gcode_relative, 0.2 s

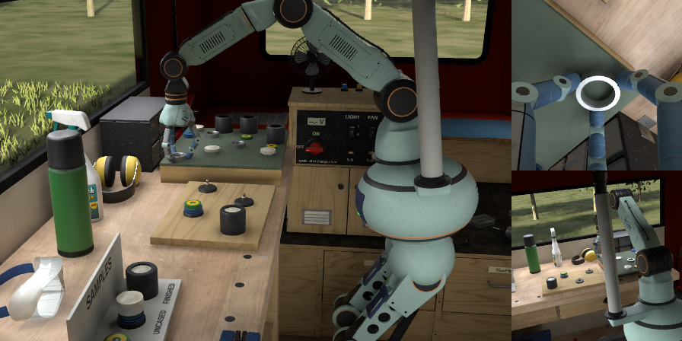R 577 57 75, 0 -1 -100, 99 14 0, 42, tips 0 -28 147, 26 15 147, -25 15 147. Base. Camera 184 1693 609, 10 -94 -33, -99 -11 0

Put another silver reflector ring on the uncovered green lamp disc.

G91 G1 X0.0 Y0.0 Z0.0 A0.0 B0.0 C0.0 S25.4
M100 (thumb) 0.0 5.0 -1.6
M100 (index) -6.1 -4.1 -2.4
M100 (middle) 6.0 -3.8 -3.0
